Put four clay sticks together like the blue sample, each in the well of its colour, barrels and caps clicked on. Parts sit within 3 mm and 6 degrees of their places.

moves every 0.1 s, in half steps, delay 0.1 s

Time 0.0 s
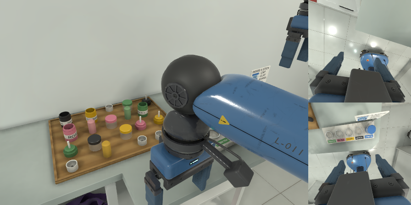C531 R607551393500600500583500555094e659518338 L514587306500600500583500555094e578532259

hold
B501502496
B505508487
L500500500 B511516474
B516524462
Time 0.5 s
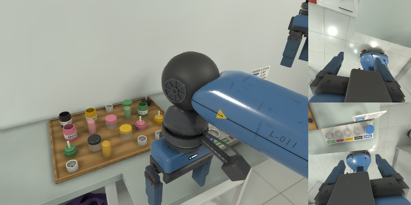C531 R609551395500600500585500553094e659518339 L514586310500600500585500553094e577532260

R492502502 B521531451
B525537442
B529541435
B531543429
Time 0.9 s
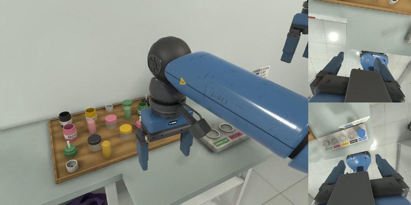C531 R616551405500600500593500536094e656518340 L507587339500600500593500536094e560532279

B532544426
B532544425
B532544426
B530542430
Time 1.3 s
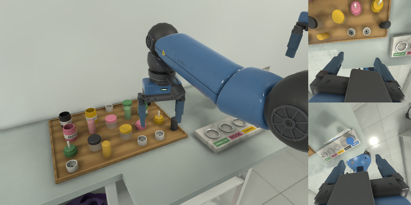C531 R630551414500600500599500514094e654518343 L508587375500600500599500514094e547532305

B527538437
B523533445
B519528454
B514521465
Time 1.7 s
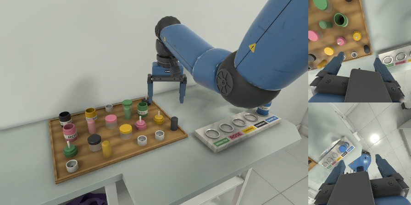C531 R640551420500600500600500497094e652518345 L514587403500600500600500497094e540532326

B509513478
B504506491
hold
hold
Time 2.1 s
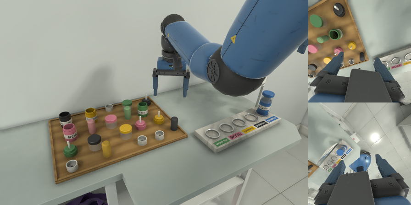C531 R643551422500600500600500493094e652518346 L517587409500600500600500493094e539532332

hold
hold
hold
hold
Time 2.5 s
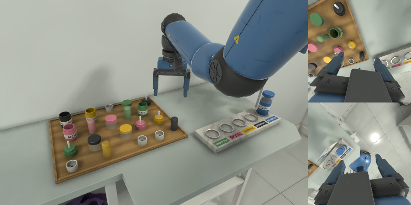C531 R644551421500600500600500493094e652518345 L517587408500600500600500493094e539532331

hold
hold
hold
E501500
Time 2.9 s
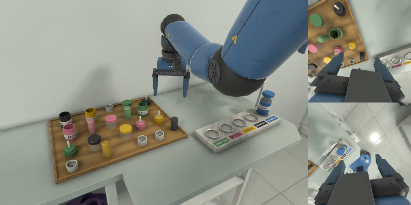C531 R643551421500600500600500493094e652518346 L517587408500600500600500493094e539532332

E517500
E546501
E578501
E600502
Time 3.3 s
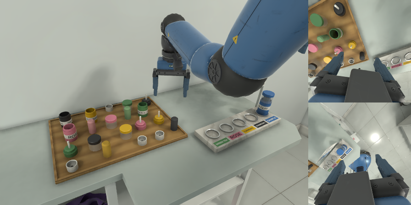C531 R643551421500600500600500493094e652518346 L517587408500600500600500493094e539532332

E603502
E586501
E554501
hold
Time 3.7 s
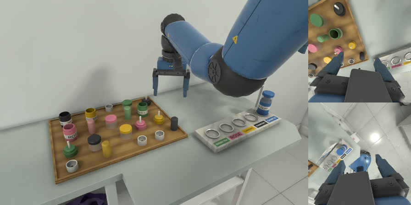C531 R644551421500600500600500493094e652518346 L517587408500600500600500493094e539532332

hold
hold
hold
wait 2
R524500503500504500500 L497498505502498501500
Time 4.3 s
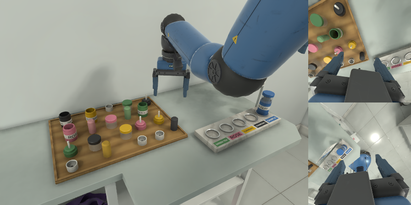C531 R643551421500600500600500493094e652518346 L517587408500600500600500493094e539532332

R553500505500510500500 L490496513503494502500
R581500504500516500500 L482494527508490502500
R594500502500520500500 L474492540512484503500
R586500500500518500500 L466488554516478505500
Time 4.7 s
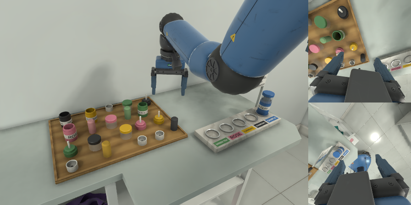C531 R656551422500600500599500484094e659518346 L514586413499600504600501499094e538531334

R564498498500514500500 L458486563520476505460
R532498498 L453486568522474506460
R507498500 L450486568523474504460
L451486567521474503500
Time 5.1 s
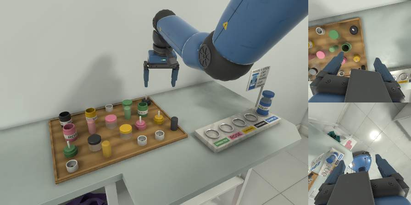C531 R668551422500600500597500476094e663518346 L506584425494598516599504516094e535527339

L457486561521476503460
L465486551517480503460
L474488540515484502464
L480492530511488502500
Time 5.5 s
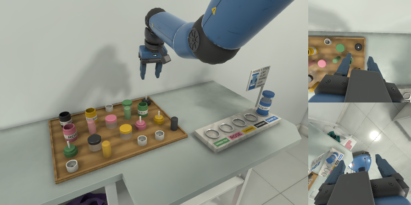C531 R667551422500600500597500476094e663518346 L497581438488595528594502533044e531521346

R501500498 L486494520509492501500
L490496513
L496498507
L498498503
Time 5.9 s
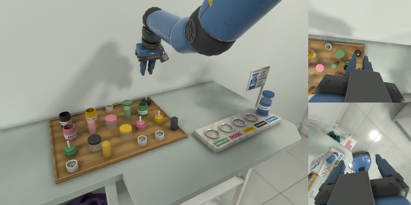C531 R668551422500600500597500476094e663518346 L494580443485593534592500539022e530519349

hold
hold
L501500498
R500508500e500510500 L501508498e501512498
R500524500e500526500 L500524500e501526498
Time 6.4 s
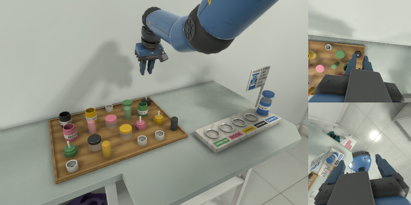C531 R668551422500600500597500476094e663518346 L493580444485593534592500539022e529518349

R500538500e500540500 L500540500500498500500e501540498
R500548500e499546497 L500548500e501544498
R500556500e500546496 L500554500e500542500
R501548498e499544497 L500548500e500540500
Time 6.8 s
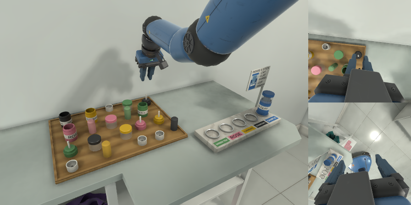C531 R668559422500600500597500476094e663525346 L493588444485593534592500540022e529526349

R501538498e500542500 L500538500e500542500
R500536500e499542502 L501536498e501544498
R498530499e501540503 L501530498e501544498
R498514499e499524502 L500514500e501528498
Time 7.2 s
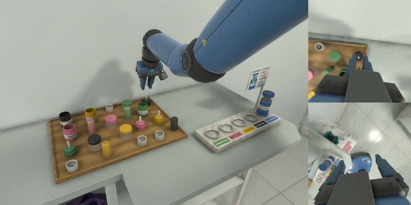C531 R668569422500600500597500476094e663535346 L493598444485593534592500540022e529535349

R500502500 L500502500
hold
hold
hold
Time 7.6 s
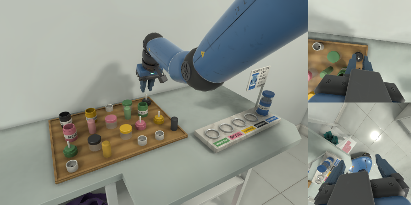C531 R668571422500600500597500476094e663538346 L493600444485593534592500540022e530539349

L498512499
L498524499500502500500
L500536500
L500540500
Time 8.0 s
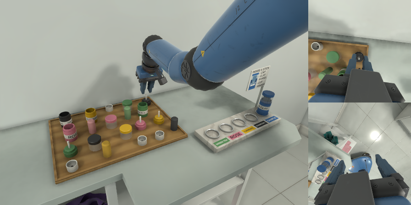C531 R668571422500600500597500476094e663538346 L493603444485593534592500539022e529538350

L500532500
L500518500
hold
hold
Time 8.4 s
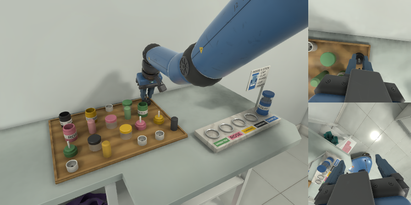C531 R668571422500600500597500476094e663538346 L493609444485593534592500539022e529537351

L501500498500500500478
hold
hold
hold
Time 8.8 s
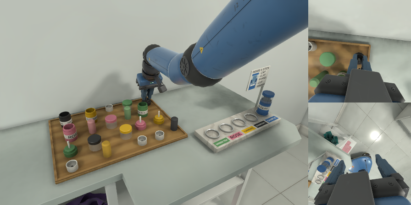C531 R668571422500600500597500476094e663538346 L493609444485593534592500539010e529537351

hold
hold
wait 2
L498488499
L500476500
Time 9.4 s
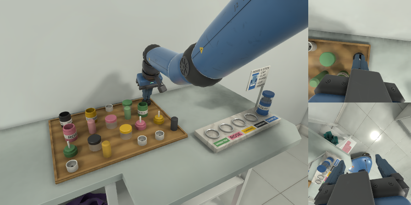C531 R668571422500600500597500476094e663538346 L493609444485593534592500539004e529537351

L505458496
L513444489500502500500
L529446475500506500500
L547456463500510500500
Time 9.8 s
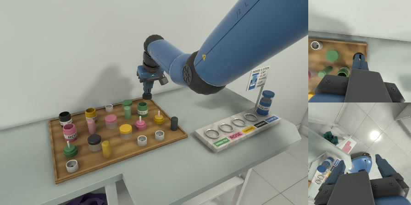C531 R668571422500600500597500476094e663538346 L496598441486593534593500538004e531542345

L566474451500514500500
L577490443500518500500
L588500441500520500500
L596504443500520500500
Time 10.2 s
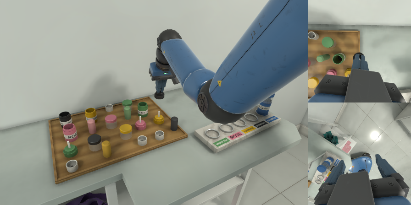C531 R668571422500600500597500476094e663538346 L510594431489593536596500528004e537550336

L600504448498520499500
L603504452498520499500
L604504457500522500500
L606504462501522498500
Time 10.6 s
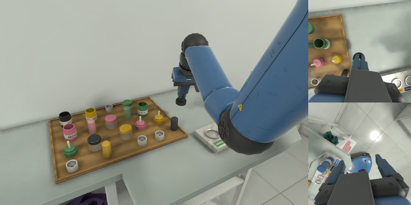C531 R668571422500600500597500476094e663538346 L532595420495593537599501513004e546557322

L607502468499520497500
L609502473498520499500
L610504479500522500500
L611504484500522500500
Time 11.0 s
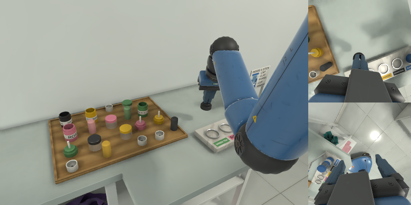C531 R668571422500600500597500476094e663538346 L555595413501593537600500497004e551560314

L611502489500520500500
L611500493499520497500
L609502500499520497500
L602502504500518500500
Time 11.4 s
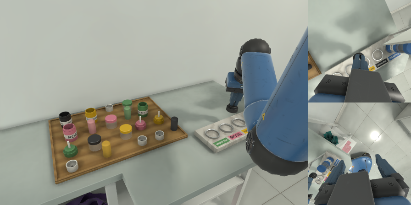C531 R668571422500600500597500476094e663538346 L580596411507593537598500482004e556560313

L586506507500514500500
L567514505501512498500
L540522503
L515526502
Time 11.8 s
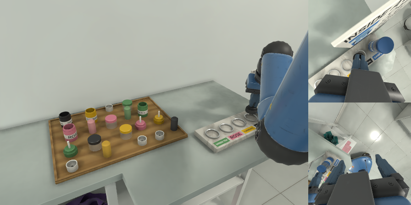C531 R668571422500600500597500476094e663538346 L597598412510593536596500472004e562559317

L504520500500502500500
L500510500
L498504499
hold
